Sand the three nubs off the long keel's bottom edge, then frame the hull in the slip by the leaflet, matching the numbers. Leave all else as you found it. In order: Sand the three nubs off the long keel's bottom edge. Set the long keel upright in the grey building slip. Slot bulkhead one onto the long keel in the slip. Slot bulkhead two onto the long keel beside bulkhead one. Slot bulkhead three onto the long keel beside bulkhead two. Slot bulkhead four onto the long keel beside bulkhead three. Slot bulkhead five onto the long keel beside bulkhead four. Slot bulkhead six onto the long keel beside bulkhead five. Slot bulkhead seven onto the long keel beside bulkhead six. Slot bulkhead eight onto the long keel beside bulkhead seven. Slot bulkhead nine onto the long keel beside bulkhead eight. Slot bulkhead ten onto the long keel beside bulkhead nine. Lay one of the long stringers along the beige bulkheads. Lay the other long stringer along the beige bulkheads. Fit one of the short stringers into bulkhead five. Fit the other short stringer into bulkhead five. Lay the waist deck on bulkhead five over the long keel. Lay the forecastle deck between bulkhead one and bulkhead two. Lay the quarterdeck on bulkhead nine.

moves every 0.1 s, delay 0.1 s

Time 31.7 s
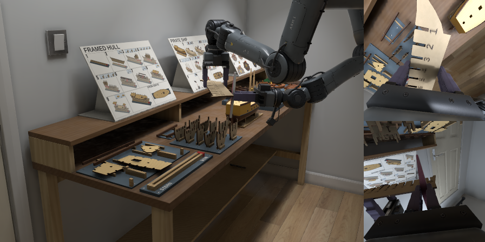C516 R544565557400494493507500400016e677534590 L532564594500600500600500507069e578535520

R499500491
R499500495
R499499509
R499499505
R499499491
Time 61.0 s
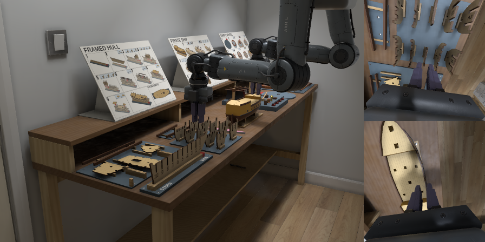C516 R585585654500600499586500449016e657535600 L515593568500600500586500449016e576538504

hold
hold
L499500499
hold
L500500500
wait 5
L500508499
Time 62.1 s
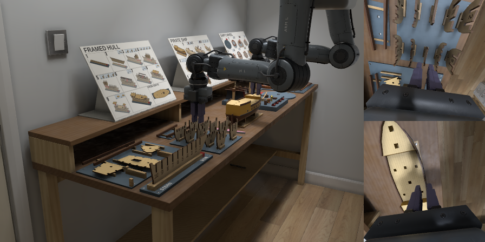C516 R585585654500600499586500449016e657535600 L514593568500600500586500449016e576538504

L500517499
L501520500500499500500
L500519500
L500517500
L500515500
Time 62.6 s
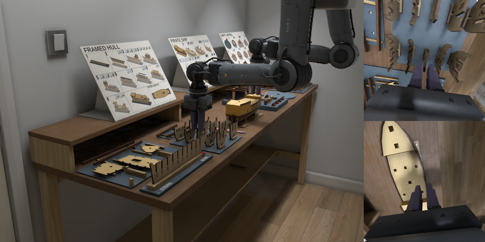C516 R585585654500600500586500449016e657535600 L514603568500600500586500449016e579539507

L500509500
L500502500
hold
hold
L500500500500500500484
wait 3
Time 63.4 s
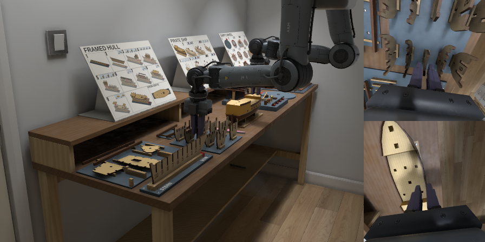C516 R585585654500600499586500449016e657535600 L514605568500600500586500449014e579539508

hold
hold
hold
hold
L500487499
L500473498500499501500
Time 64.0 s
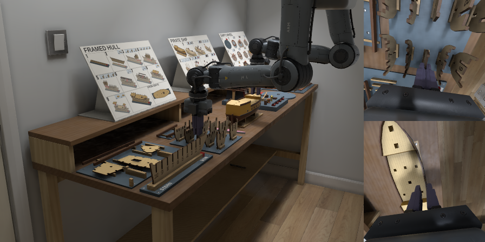C516 R585585654500600500586500449016e657535600 L514603568500600500586500449004e579539507

L500469494500493500500
L501472490500487499500
L502474488500483500500
L502477485500482500500
L502481482500482500500
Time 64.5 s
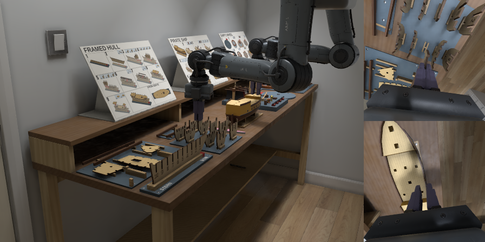C516 R585585654500600499586500449016e657535600 L515586561499600500597501475004e576538498

L502485481500482500500
L502490484500482499500
L501494488500482499500
L501497490499482500500
L501498489499482500500
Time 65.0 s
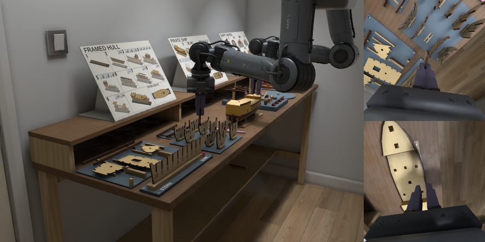C516 R585585654500600499586500449016e657535600 L516582553500600500599500510004e575536490

L501498488500482500500
L501498488500482500500
L501499488500482500500
L501500487500482500500
L502500487500482500500
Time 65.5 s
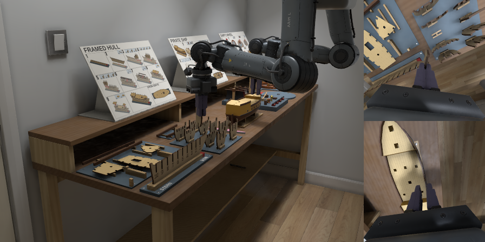C516 R585585654500600499586500449016e657535600 L517581547500600500591500541004e575535485

L502500487500482500500
L501500486500482500500
L501500486499482500500
L502500486499482500500
L501500487500482500500
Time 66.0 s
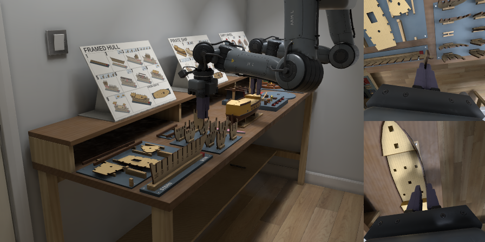C516 R584585654500600499586500449016e657535600 L518581539500600499569501572004e576534480

L501501487500482500500
L502503489500483500500
L501508491500488500500
L501511494500494500500
L501508497
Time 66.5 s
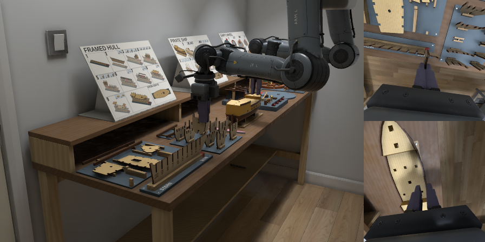C516 R585585654500600499586500449016e657535600 L518584534500600500551500586004e581533480

hold
hold
hold
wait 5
L500504500
L500507500
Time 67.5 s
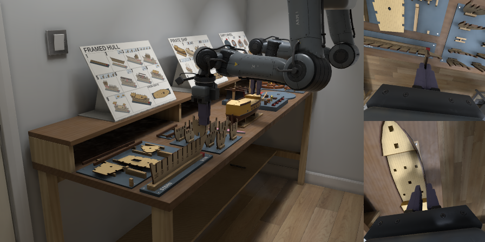C516 R585585654500600499586500449016e657535600 L518585534500600500551500586004e582534480

L500507500
L500505500
L500505500
L500507500
L500509500
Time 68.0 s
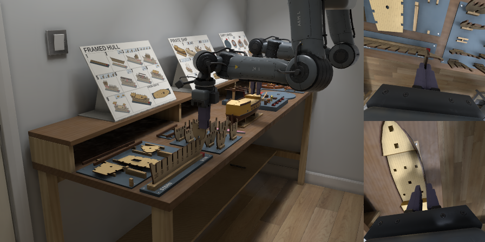C516 R585585654500600500586500449016e657535600 L518589534500600500551500586004e584535484

L500509500
L501512500
L500514500
L500512500
L500508500
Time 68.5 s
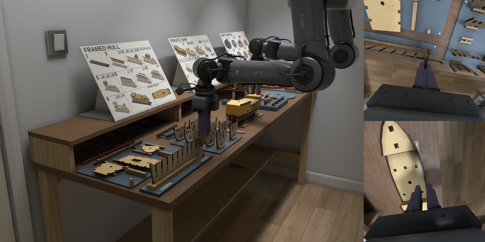C516 R585585654500600500586500449016e657535600 L518595534500600500551500586004e589536491

L500504500
hold
hold
L500500500501500500512
hold
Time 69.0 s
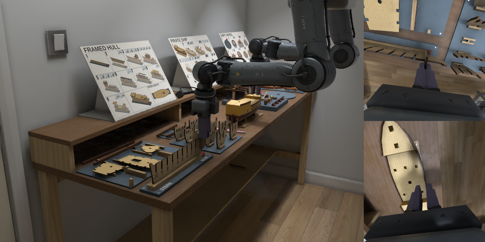C516 R585585654500600499586500449016e657535600 L518596534500600500551500586004e591536493

hold
hold
hold
hold
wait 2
L499486500
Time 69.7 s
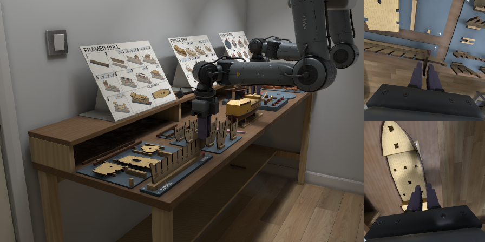C516 R585585654500600500586500449016e657535600 L518596534500600501551500586016e591536494

L500472501
L502468504500503500500
L507472510500508499500
L510483515500513499500
L510495516500516500500
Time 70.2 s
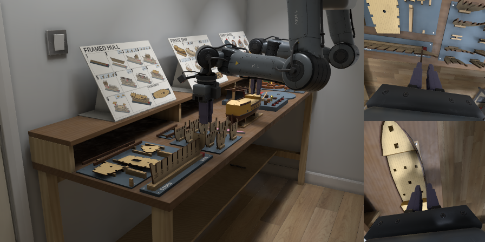C516 R584585654500600499586500449016e657535600 L521583538500600500561500579016e579533478

L512502518500518500500
L512504519500519500500
L512505520500519500500
L512505520501519500500
L512505520501518500500
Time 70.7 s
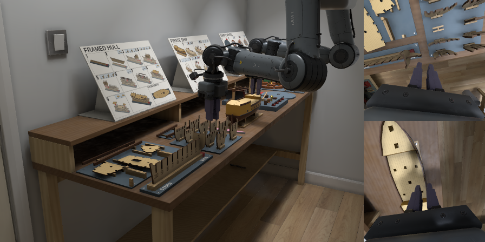C516 R585585654500600500586500449016e657535600 L528585549499600500587500550016e578534480

L513505519500518499500
L513505520500519500500
L513505520500519500500
L512505520500518500500
L512504520500518500500
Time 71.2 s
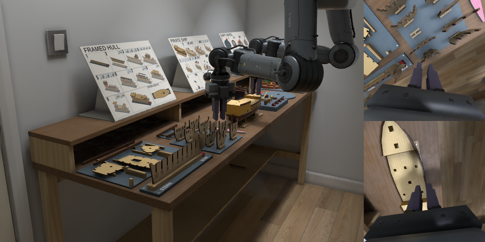C516 R585585654500600500586500449016e657535600 L535588560500600500599500516016e577535484

L512504519500518500500
L512505519500518500500
L513505520501519499500
L513505520501519499500
L512505519500518500500
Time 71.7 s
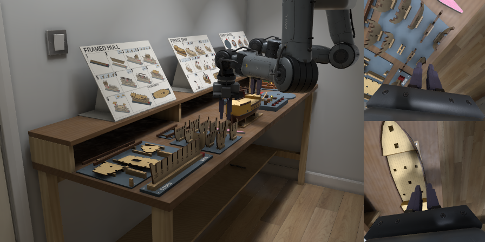C516 R585585654500600500586500449016e657535600 L541590570500600500599500484016e577536490

L512504519500518500500
L512504520500518500500
L512505519500517500500
L509504514501514500500
L507502510501510500500
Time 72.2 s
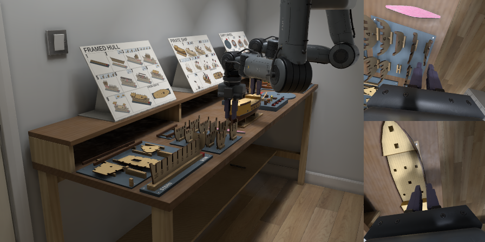C516 R585585654500600500586500449016e657535600 L547593580500600500588500453016e575538496

L504501505500505500500
hold
hold
hold
hold
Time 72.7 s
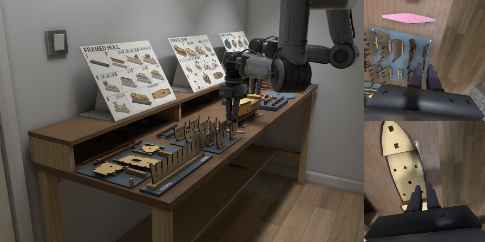C516 R585585654500600499586500449016e657535600 L548593582500600500586500449016e575538497

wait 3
L500510500500501500500
L499521500500502500500
L500523501
L500519500
L500511500
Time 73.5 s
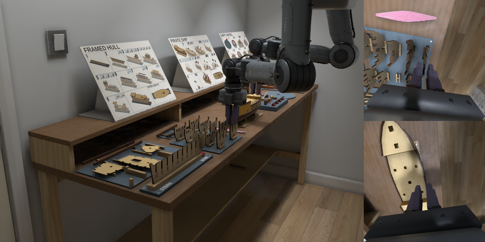C516 R585585654500600500586500449016e657535600 L548601582500600500585500448016e580538499

hold
L499500500
hold
L500500500500500500484
hold
hold
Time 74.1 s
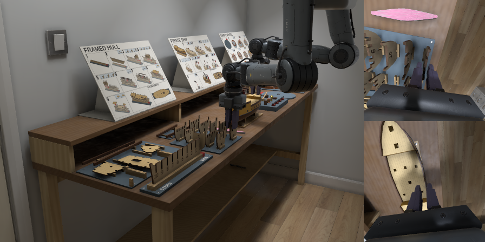C516 R585585654500600500586500449016e657535600 L548603582500600500585500448016e580538499

hold
hold
hold
hold
hold
L499487499
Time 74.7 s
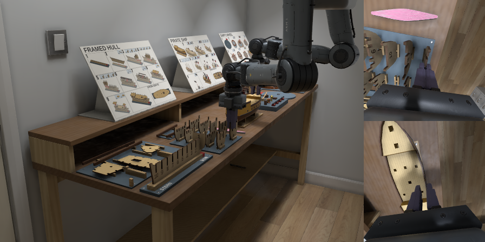C516 R585585654500600499586500449016e657535600 L548603582500600500585500448004e580538499

L498475497500499500500
L494472491500493500500
L492474486500487499500
L489476482500484499500
L487479480500483500500e495497484
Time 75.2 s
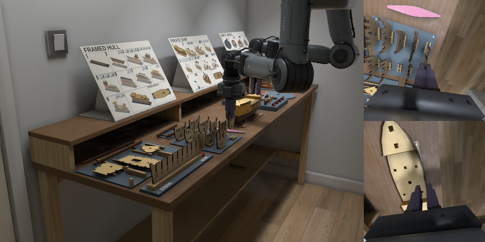C516 R585585654500600499586500449016e657535600 L544589576500600501593500463004e575537493

L487480479499483500500
L487480478499482500500
L485482478500482500500
L485484477500483500500
L486487477500483500500
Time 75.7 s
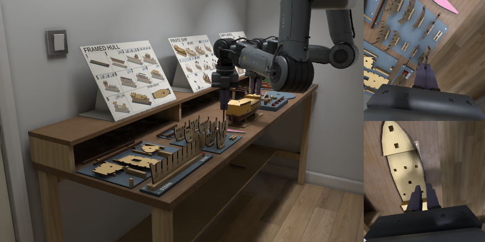C516 R585585654500600499586500449016e657535600 L537578564500600501600500496004e572535484

L486489477499482500500
L487492479499482500500
L487494481500483500500
L488496481500483500500
L488497481499482500500
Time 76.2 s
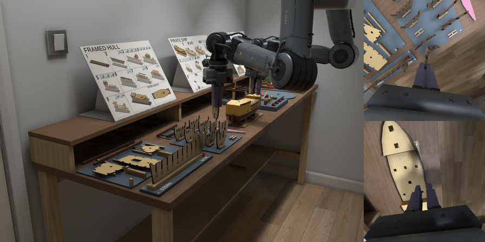C516 R585585654500600499586500449016e657535600 L529574552500600501595500530004e572533478

L487497480500482500500
L487498480500483500500
L488500480499483500500
L487500479499482501500
L487500479500482500500
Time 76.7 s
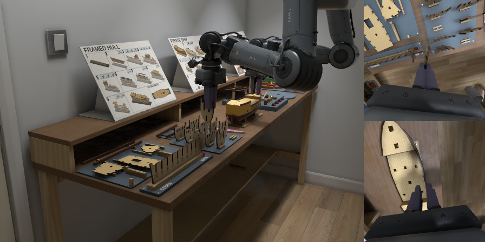C516 R585585654500600499586500449016e657535600 L522573540500600500578500563004e573531474

L487500479500483500500
L487501480500483500500
L488503481500483500500
L489509484500485500500
L491516486499488500500
